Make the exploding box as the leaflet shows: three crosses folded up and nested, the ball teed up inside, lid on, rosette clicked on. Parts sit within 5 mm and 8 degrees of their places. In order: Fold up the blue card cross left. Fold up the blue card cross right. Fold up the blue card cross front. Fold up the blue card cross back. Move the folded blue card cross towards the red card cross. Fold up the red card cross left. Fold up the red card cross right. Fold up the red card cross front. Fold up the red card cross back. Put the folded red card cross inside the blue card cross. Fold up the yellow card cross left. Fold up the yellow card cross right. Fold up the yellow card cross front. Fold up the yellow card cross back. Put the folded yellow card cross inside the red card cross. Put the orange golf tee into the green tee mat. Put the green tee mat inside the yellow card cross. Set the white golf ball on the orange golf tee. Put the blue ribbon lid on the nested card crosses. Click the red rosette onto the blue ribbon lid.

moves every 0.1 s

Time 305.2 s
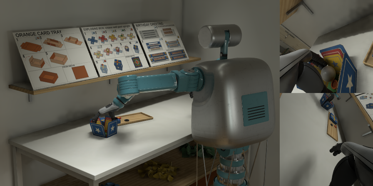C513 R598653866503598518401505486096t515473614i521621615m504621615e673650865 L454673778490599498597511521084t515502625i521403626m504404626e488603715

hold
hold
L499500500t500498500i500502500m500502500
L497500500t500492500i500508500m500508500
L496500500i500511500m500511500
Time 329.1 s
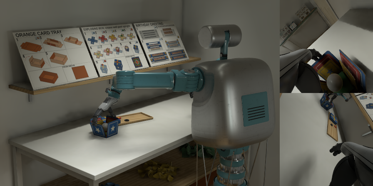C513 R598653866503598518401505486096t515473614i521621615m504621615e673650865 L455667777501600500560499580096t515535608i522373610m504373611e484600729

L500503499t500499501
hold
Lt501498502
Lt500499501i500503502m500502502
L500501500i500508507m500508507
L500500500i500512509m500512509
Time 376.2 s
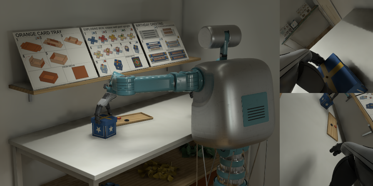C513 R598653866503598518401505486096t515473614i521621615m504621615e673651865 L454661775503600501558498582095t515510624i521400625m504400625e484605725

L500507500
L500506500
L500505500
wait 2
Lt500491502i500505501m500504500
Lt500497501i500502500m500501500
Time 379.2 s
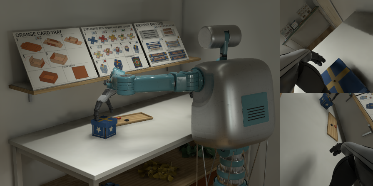C513 R598653866503598518401505486096t515473614i521621615m504621615e673651865 L454655775503600501558498582096t515517621i521390622m504390623e485604725

hold
hold
L506500506500503501500t500494503i500505503m500506502e499496504
L513500513499506501500t500488503i500510503m500511502e498495508
L519499520499509501500t500487503i500512503m500512502e497496512
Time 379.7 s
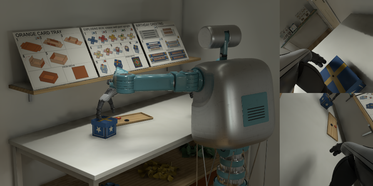C513 R598653866503598518401505486096t515473614i521621615m504621615e673651865 L458655778502600500563499578096t515509624i521397625m504397625e484603726

L524500524500511501500i500509501m500510500e497496515
L527501529500513501500t500497500i500509500m500512500e497496519
L529501531500514501500t500497500i500512500m500512500e497496525
L527505534499513501500t500492500i500513500m500512500e497495531
L522509537499511501500t500487500i500513500m500512500e498491536
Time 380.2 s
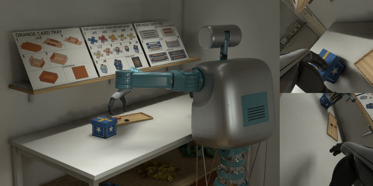C513 R598653866503598518401505486096t515473614i521621615m504621615e673651865 L472657795499600498579502561068t515498624i521415625m504415625e483600738

L516513538500510501500t500488500i500511500m500510500e500490538
L512516538500508501500t500489500i500505500m500505500e502497538
L509518538500507501500t500497500i500502500e503504536
L508519538500507500500t501485499i500511499m500506499e505507535
L507519538500507500500t500498500i500501500m500502500e507508535
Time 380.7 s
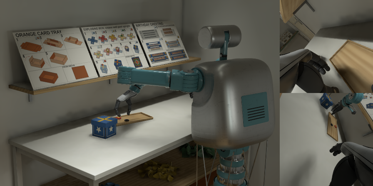C513 R598653866503598518401505486096t515473614i521621615m504621615e673651865 L478666815498600498587503549040t516482624i521428625m504425625e484600759

L505518539501507501500t500498500i500501500e510508536
L499516539501506501500t499502500i500495500
L493514538500504501500i500498500
L487510534
L484507529501501500500
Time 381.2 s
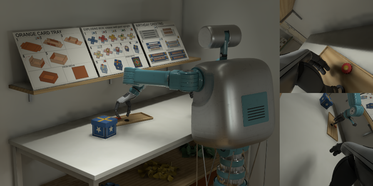C513 R598653866503598518401505486096t515473614i521621615m504621615e673651865 L476673835496600497591504542043t515483624i521424625m504425625e491604777

L484504523
L486503518
L489502514
L492502510
L495501505
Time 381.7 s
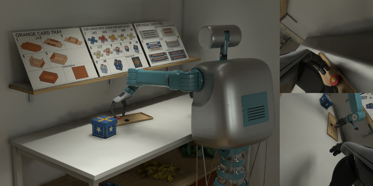C513 R598653866503598518401505486096t515473614i521621615m504621615e673651865 L470675843497600498591504541043t515483624i521424625m504425625e495607785

L498500502
hold
hold
L500505500500498500500
L500510500500496500500e504503506
L500511500500496500500
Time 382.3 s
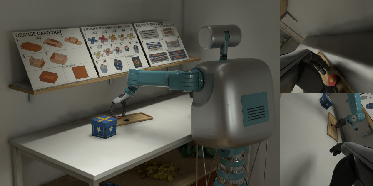C513 R598653866503598518401505486096t515473614i521621615m504621615e673651865 L470677844497600498590504544043t515482624i521424625m504425625e496608786

L499508500500497500500
L500505500
hold
hold
Lt501500500
Lt501498500i500502500m500503500
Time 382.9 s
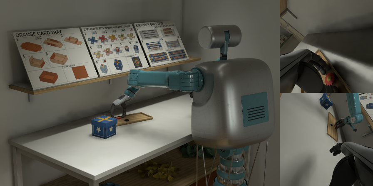C513 R598653866503598518401505486096t515473614i521621615m504621615e673651865 L469679844497600498589504546042t515482624i521424625m504425625e497609787

L500502500t500492500i500508500m500508500
L500503500t500489500i500511500m500512500
Lt500489500i500511500m500507500
Lt501491500i500504500m500505500
Lt501500500i500499500m500501500
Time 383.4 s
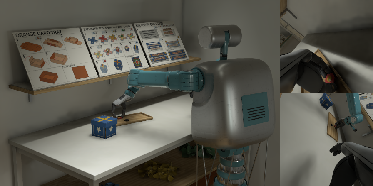C513 R598653866503598518401505486096t515473614i521621615m504621615e673651865 L470679844497600499589503546025t515475625i521435625m504435626e497609787

Lt501496499i500502499m500501499
Lt501492498i500505499m500502499
Lt501489497i500506498m500503499
hold
Lt501490498i499506499m500504499
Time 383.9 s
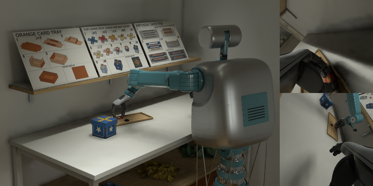C513 R598653866503598518401505486096t515473614i521621615m504621615e673651865 L470679844497600499589503546022t515474624i522436625m504436625e497609787

L499502499
L499500499
L499496499
L502490496500504500500
L507485491500508500500t500493499i500503499m500502500
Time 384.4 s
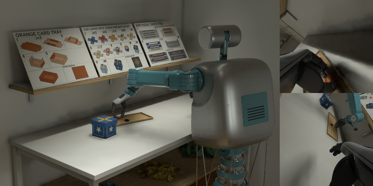C513 R598653866503598518401505486096t515473614i521621615m504621615e673651865 L470676843497600499590503543022t515474624i521436625m504436625e496608786

L514483479500507500500
L520483469500505500500i500504499m500503499
L519481461500503500500t501491498i500505498e483484464
L514480456499503500500t501490498i500506498m501504498e484484460
L503478454499504500500e486486455
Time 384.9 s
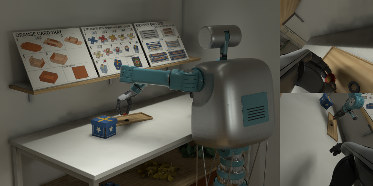C513 R598653866503598518401505486096t515473614i521621615m504621615e673651865 L478666824496600499594504534022t515473624i521437625m504436625e487600768

L492477454499505499500t501489497i499507498m500505498e488488448
L486475454499506499500e492488445
L485477455499507499500
L482480455500506500500
L479486455500504500500
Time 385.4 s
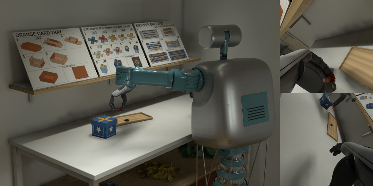C513 R598653866503598518401505486096t515473614i521621615m504621615e673651865 L470654799496600500597504523022t515473624i521437625m503436625e483596737

L476493456499502500500
L474499458499501500500
L475503463
L479503468
L484502476t500491498i500506499m501505499
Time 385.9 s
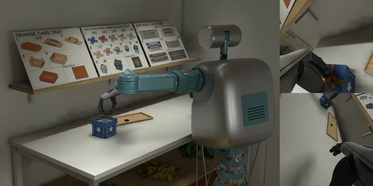C513 R598653866503598518401505486096t515473614i521621615m504621615e673651865 L458654781497600499598504522022t515473624i521437625m503436625e488601713

L488502482t500493498i500505499m501504499
L493501490
hold
Li500504499
hold
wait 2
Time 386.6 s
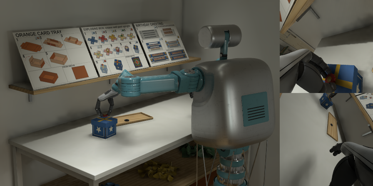C513 R598653866503598518401505486096t515473614i521621615m504621615e673651865 L455654776496600499598504522022t514474624i521437625m504436626e490602709

L499503501497500500500
L498506502494500500500
L498507501495500500500
L499506500
L500505499
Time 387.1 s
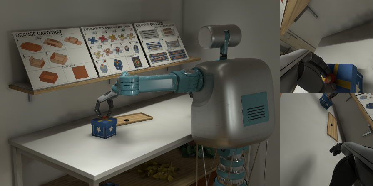C513 R598653866503598518401505486096t515473614i521621615m504621615e673651865 L454657776496600493598505522022t514474624i521437625m504436626e489602712

L500505500
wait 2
Lt501494499m500503499
Lt500498500i500501500m500501500
Lt500501500i500499500m500499500
Lt500501500i500498500
Lt500502500i500498500m500498500
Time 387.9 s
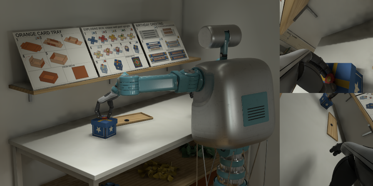C513 R598653866503598518401505486096t515473614i521621615m504621615e673651865 L454658776496600493597505522025t514475624i521436625m504435626e489602712

L500501500t500502500i500497500m500497500
Lt500504500i500497500m500497500
hold
Lt500504500
hold
Lt500503500
hold
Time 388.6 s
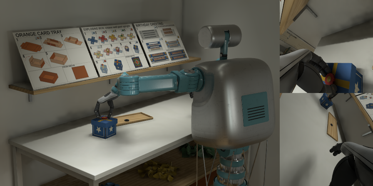C513 R598653866503598518401505486096t515473614i521621615m504621615e673651865 L454658776496600493598505522032t514479624i521432625m504432626e489602712

L500500500t501503500
L501497500
L502494500
L502491500t500498501i500498500m500497500
L501490500t500496501
L500493500
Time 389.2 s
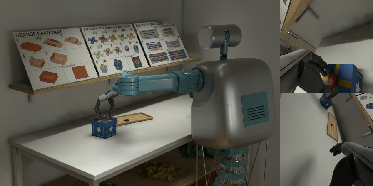C513 R598653866503598518401505486096t515473614i521621615m504621615e673651865 L455655776496600493598505522034t515479624i522431625m504430626e489601712

Lm500500499
hold
hold
Lt500494500i500505500m500505500
L499500500499500501500m500504500
Lt500494500i500505500m500504500
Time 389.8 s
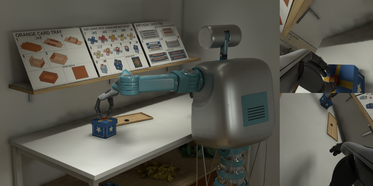C513 R598653866503598518401505486096t515473614i521621615m504621615e673651865 L455654776495600492597506522023t515472625i522434625m504433625e489601712

Lt500495500i500505500m500504500
Lt500495500i500505500m500504500
Lt500495500i500505500m500504500
L500501500t500495500i500506500m500504500
L500502500t500495500i500506500m500504500
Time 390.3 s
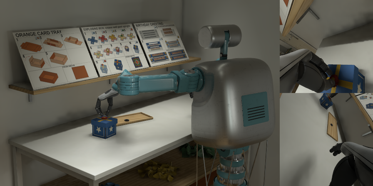C513 R598653866503598518401505486096t515473614i521621615m504621615e673651865 L455654776495600492597506522009t515465625i522442626m504439625e489601712

L500503500t500495500i500506500m500505500
L500504500t500495500i500506500m500505500
L500507500t500495500i500505500m500505500
L500510500t500495499m500505500
L500513499t500499499m500505500
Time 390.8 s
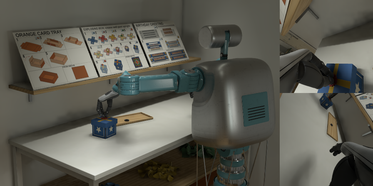C513 R598653866503598518401505486096t515473614i521621615m504621615e673651865 L455656776495600493597507522000t515460625i522448626m504446626e489602713

L500514499500500499500t501492497i499507497m500502499
L500515499t501491497i499507497
Lt502489497i499508497
Lt502488497
Lt502488496i499508497m501503498
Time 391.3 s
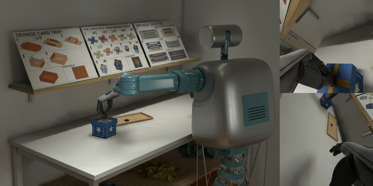C513 R599653866503598518401505486096t515473614i521621615m504621615e673651865 L455656776494600494597507522000t514459624i522450626m504445625e489602712

Lt502487495i499509496
hold
L499513499t502485495i498510496m500505498
L499507499
L499499499t503484494i498511496
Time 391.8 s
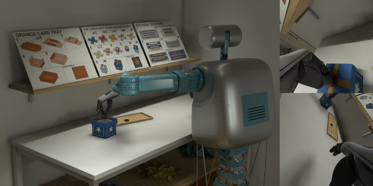C513 R598653866503598518401505486096t515473614i521621615m504621615e673651865 L455656776495600493597506521000t513457624i521450625m504446625e489602712

L500496498t503484494i499512495
L500494499m501505498
L500495500t504483493m501504498
Lt504487495i497508496
Lt504486495m500504498
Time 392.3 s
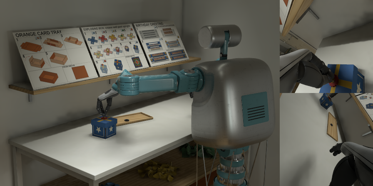C513 R598653866503598518401505486096t515473614i521621615m504621615e673651865 L455654776496600493598506521000t513454623i522451625m505447625e489602712

Lt504481492i497512494m500506497
hold
L499500499t504492496i498505497m500500499
L499499499t502514501i499487502m500489501
Lt502527502i499473503m500485501
